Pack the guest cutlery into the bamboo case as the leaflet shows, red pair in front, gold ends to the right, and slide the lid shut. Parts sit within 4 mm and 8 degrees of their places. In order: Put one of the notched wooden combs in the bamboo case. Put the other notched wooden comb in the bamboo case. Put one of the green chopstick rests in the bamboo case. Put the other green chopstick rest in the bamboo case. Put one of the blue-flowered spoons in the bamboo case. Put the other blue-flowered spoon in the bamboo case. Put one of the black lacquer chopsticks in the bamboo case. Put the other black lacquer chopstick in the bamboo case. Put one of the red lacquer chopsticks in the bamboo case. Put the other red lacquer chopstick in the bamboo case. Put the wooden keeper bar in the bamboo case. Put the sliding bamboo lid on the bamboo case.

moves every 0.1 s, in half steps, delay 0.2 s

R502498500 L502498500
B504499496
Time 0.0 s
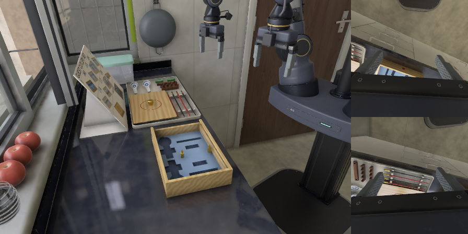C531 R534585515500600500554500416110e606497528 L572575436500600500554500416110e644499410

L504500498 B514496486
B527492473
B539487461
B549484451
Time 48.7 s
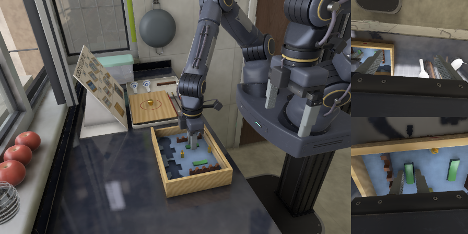C531 R507636418500600500523500403023e531524471 L555575361500600500523500403110e629500382

R501486502e498496509
R501470502e502488514
R498448507e508476523
R494432518500502500500e513466534
R484436550500512500500e511462551
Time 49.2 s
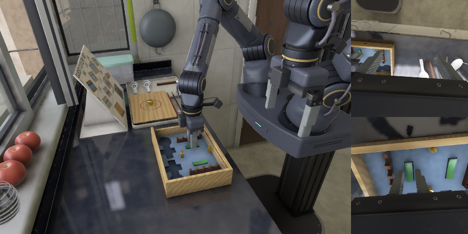C531 R507632418500600500523500403023e532521474 L555575361500600500523500403110e629500382

R472448582500522500511
R461468603500530500500
R456482615500536500500
R455492619500540500500
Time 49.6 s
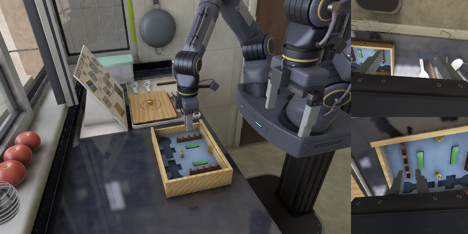C531 R503620428500600500514500401023e533515483 L555575361500600500523500403110e629500382

R455498619500542500500
R455500619502544499500
R455498619502546499500
R455498621500546500500
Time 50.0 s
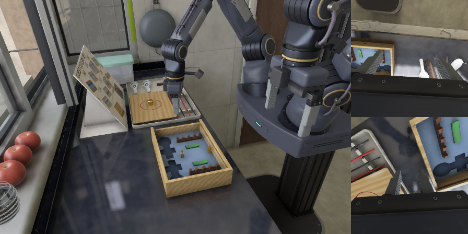C531 R493618453500600500484500401034e534510498 L555575361500600500523500403110e629500382

R456500617500544500500
R455500619500546500500
R453498622502546501500
R453498620502546501500
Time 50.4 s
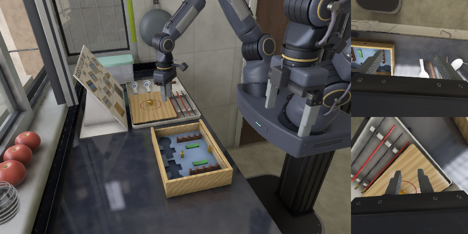C531 R481618482500600500448500415034e534509512 L555575361500600500523500403110e629500382

R454498617500544500500
R455498619500544500500
R456500617500544500500
R455502619501542502500
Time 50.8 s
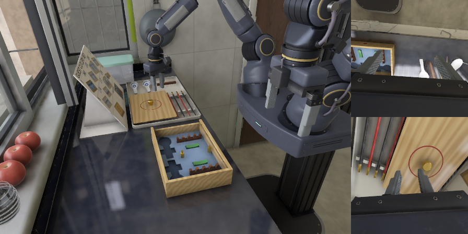C531 R472618506500600500424500435034e532511517 L555575361500600500523500403110e629500382

R456504617501536502500
R461510605500534500500e470540537
R465516594500532500500
R472524567501520502500
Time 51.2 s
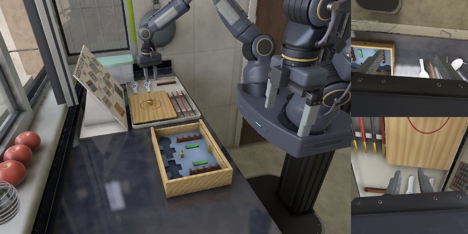C531 R462618531500600500408500461034e527517525 L555575361500600500523500403110e629500382

R483530546502510501500
R492526525
R497518511
R501508502
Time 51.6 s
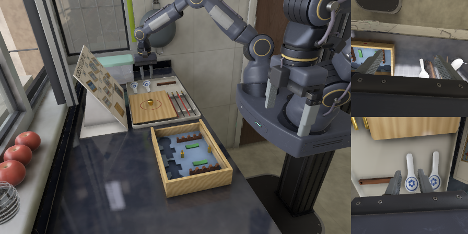C531 R455624547500600500403500477034e521526530 L555575361500600500523500403110e629500382

hold
hold
hold
hold
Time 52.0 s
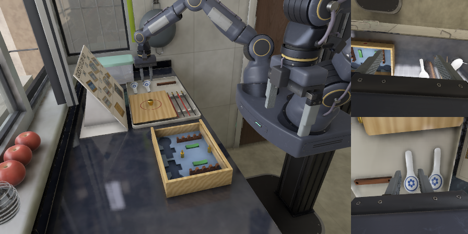C531 R455627549500600500403500477034e520528531 L555575361500600500523500403110e629500382

hold
hold
R501500498
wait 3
R502506499
R502518501
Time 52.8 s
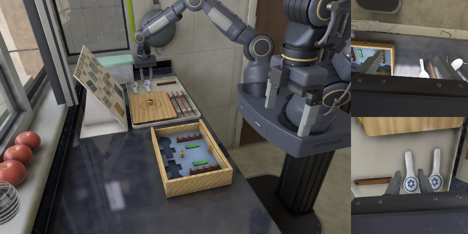C531 R454627548500600500403500477034e519528531 L555575361500600500523500403110e629500382

R502534501
R502542501
R502538499
R502528499
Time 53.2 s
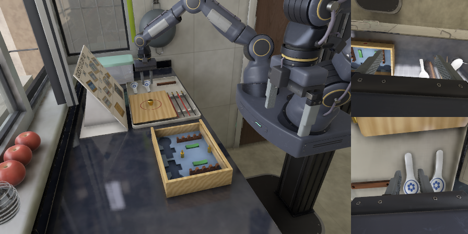C531 R455634548500600500403500477034e517531531 L555575361500600500523500403110e629500382

R502518501
R502512501500500500466
R502506499
R502502499
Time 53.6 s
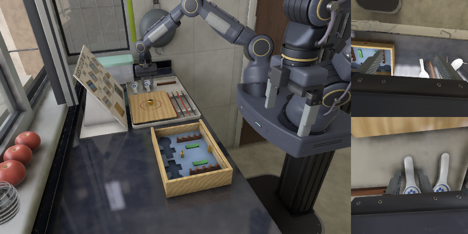C531 R455638549500600500403500477034e516533531 L555575361500600500523500403110e629500382

hold
hold
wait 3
R502486499
R502470499
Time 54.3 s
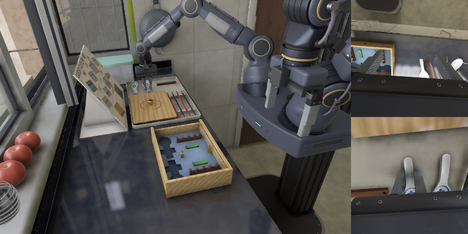C531 R455639549500600500403500477017e515534531 L555575361500600500523500403110e629500382

R502446499
R502430493
R507426471500494500500
R514438445500486500500
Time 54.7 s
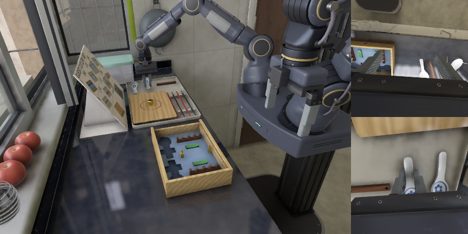C531 R455633548500600500403500477017e518530531 L555575361500600500523500403110e629500382

R519456423500468500500
R522472410500452500500
R523484399500446500500
R524494401499448498500
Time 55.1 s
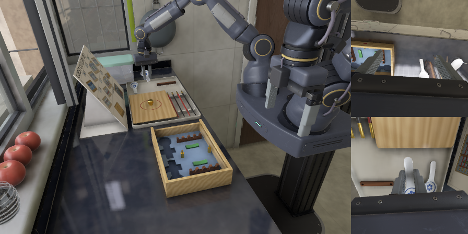C531 R457620538500600501406500465017e524521527 L555575361500600500523500403110e629500382

R524498403499444498500
R522498411500444500500
R522498410498444501500
R521498408498442501500
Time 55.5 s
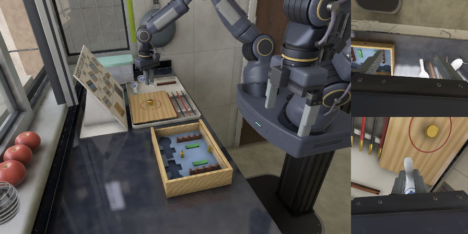C531 R462618516500600501429501430017e527516521 L555575361500600500523500403110e629500382

R522498410500442500500
R522498410500442500500
R523500413500444500500
R522500411500444500500
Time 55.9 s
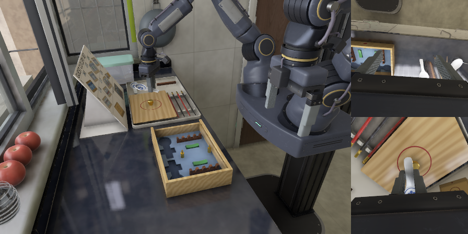C531 R467618496500600500466500406017e528514516 L555575361500600500523500403110e629500382

R522498411500444500500
R520498412498444501500e487512474
R520498410498442501500e485514473
R522498410500442500500e485516467
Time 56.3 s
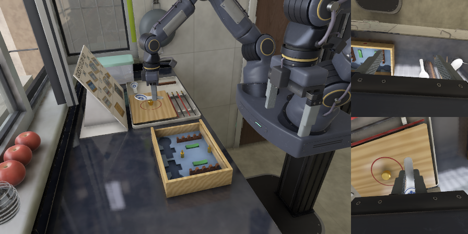C531 R471618476500600501509501400017e527515509 L555575361500600500523500403110e629500382

R524498409500442500500
R522500411500442500500
R520500412500444500500
R522498410500442500500
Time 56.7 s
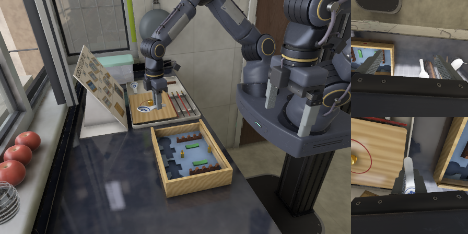C531 R476618456500600500551500414017e524518502 L555575361500600500523500403110e629500382

R522498411498444501500
R522498410498442501500
R521500414500444500500
R524500409500444500500
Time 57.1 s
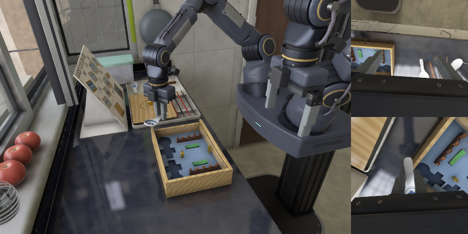C531 R480618435500600500583500444017e521523492 L555575361500600500523500403110e629500382

R523500405498448501500
R523500399498450501500
R522506403501450502500
R523510413499454502500
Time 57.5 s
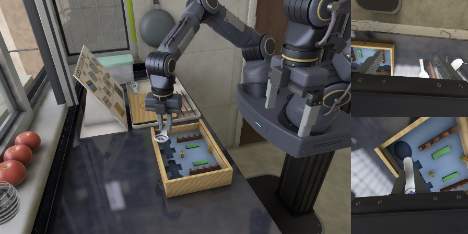C531 R485618415501600500599500484017e520531479 L555575361500600500523500403110e629500382

R519516429498464501500
R513520447498476501500
R509520471
R503514489498498501500
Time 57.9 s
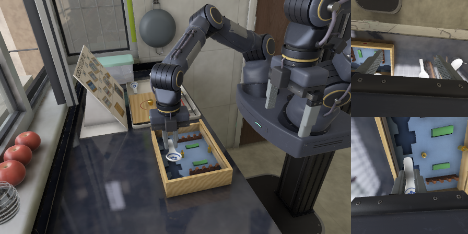C531 R490621394500600500598500520017e523544461 L555575361500600500523500403110e629500382

R501506498500500500500
hold
hold
hold
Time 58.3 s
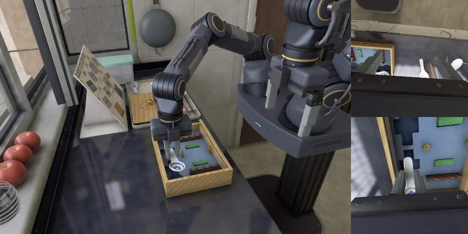C531 R490624391500600500597500522017e523546459 L555575361500600500523500403110e629500382

hold
hold
R501498504
R500498506
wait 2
R502498501
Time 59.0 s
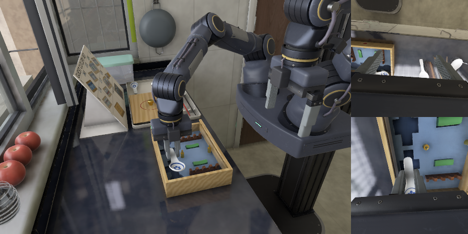C531 R490624391500600500597500522017e523546460 L555575361500600500523500403110e629500382

R502500501
R502510501
R502524501
R502538501
R502544501
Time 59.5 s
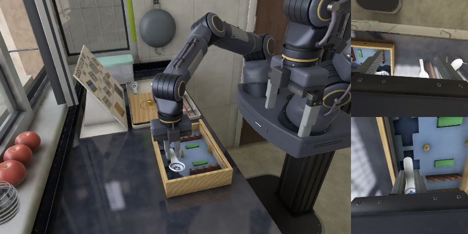C531 R490626391500600500597500522017e523547459 L555575361500600500523500403110e629500382

R502538501
R502528501
R501518502
R501514504500500500510
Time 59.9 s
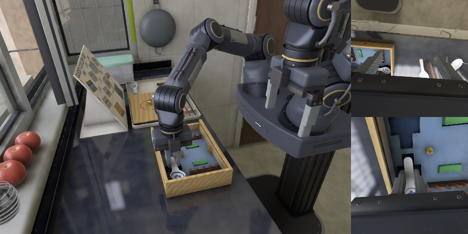C531 R491634391500600500598500522017e522551458 L555575361500600500523500403110e629500382

R501508504500500500505
R501502502
hold
hold
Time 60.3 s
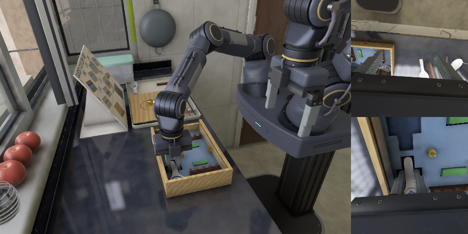C531 R491638391500600500598500522025e522552458 L555575361500600500523500403110e629500382

hold
hold
hold
hold
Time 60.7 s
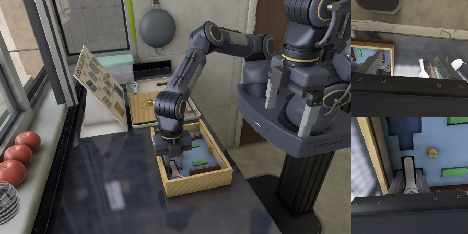C531 R491638391500600500598500522022e522552458 L555575361500600500523500403110e629500382

R501486502
R501470504
R501446504
R499430513
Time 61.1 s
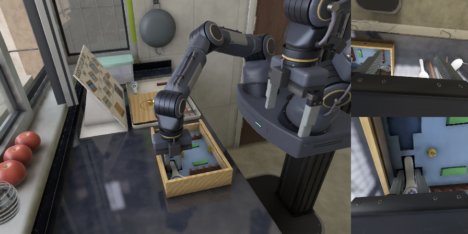C531 R490636391500600500598500522022e522552458 L555575361500600500523500403110e629500382

R489430538
R480442567500500500512e481450563
R469462595
R463476611
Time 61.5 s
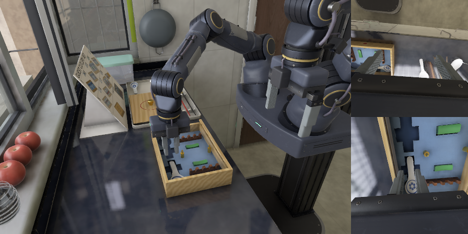C531 R488621399500600500597500522022e521541467 L555575361500600500523500403110e629500382

R461488620
R463496619
R462498622
R460498622
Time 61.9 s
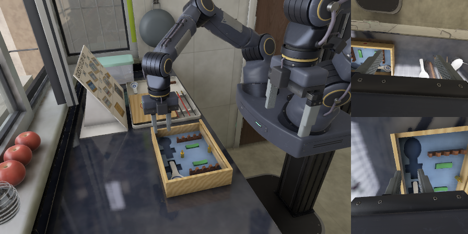C531 R480618420500600500597500522034e518533482 L555575361500600500523500403110e629500382

R460498622
R462498617
R461498620
R460498618
